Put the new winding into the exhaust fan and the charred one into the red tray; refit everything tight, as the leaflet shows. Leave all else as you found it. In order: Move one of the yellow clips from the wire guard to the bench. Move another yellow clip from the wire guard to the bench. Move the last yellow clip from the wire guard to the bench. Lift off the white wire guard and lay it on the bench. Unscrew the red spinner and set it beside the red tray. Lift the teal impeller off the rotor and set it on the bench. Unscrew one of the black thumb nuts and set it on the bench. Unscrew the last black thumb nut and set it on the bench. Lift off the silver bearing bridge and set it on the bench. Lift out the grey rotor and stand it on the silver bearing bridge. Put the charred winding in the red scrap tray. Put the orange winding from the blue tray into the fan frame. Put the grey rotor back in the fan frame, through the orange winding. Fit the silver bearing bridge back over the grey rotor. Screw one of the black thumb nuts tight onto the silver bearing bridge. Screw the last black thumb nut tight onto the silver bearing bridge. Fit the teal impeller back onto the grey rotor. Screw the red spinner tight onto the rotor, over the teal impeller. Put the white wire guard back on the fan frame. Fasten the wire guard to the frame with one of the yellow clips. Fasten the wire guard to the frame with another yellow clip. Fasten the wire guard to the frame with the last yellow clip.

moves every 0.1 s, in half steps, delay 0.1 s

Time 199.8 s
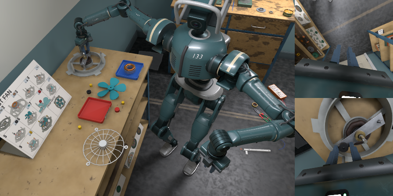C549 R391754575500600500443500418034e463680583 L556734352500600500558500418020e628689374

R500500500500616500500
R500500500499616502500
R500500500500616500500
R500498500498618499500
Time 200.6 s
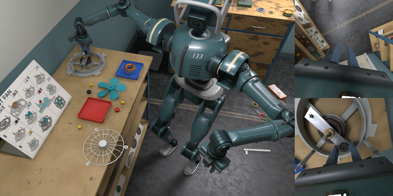C549 R391754575500600499424500565034e463679583 L556734352500600500558500418020e628688374

R500500500500616500500
R500500500500616500500
R500500500500616500500e500500500
R500500500500616500500
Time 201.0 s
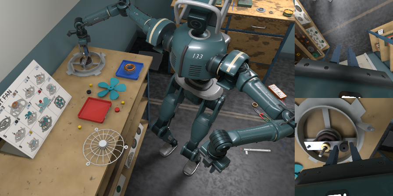C549 R391754575500600499497501600034e463678582 L556734352500600500558500418020e628688374

R500500500500616500500
R500500500500616500500
R500500500500618500500
R500500500500618500500e500500500
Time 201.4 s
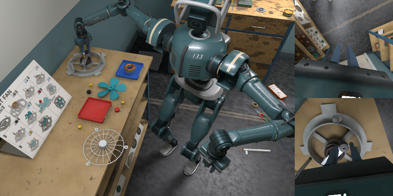C549 R391754575499600500572501570034e463678582 L556734352500600500558500418020e628689374

R500500500498616499500
R501500498498616499500
R500500500500616500500
R500500500500616500500
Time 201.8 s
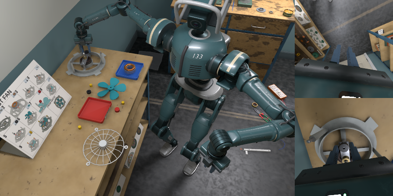C549 R391754575500600499600500493034e463677582 L556734352500600500558500418020e628688374

R500500500500616500500e502502501
R500500500500608500500
R500500500500570500500
R500500500500528500500
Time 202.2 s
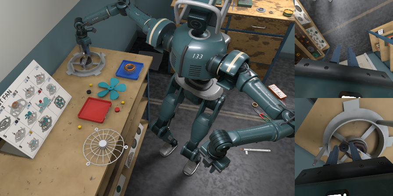C549 R391754575499600500563500423034e463677582 L556734352500600500558500418020e628688374

hold
R500500500500500500466
hold
hold
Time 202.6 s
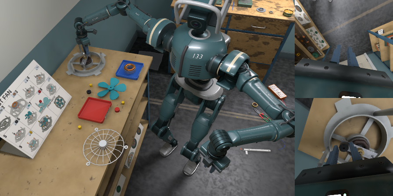C549 R391754575499600500553500415033e463677582 L556734352500600500558500418020e628688374

hold
hold
hold
R500500500500452500500
R500500500500406500500
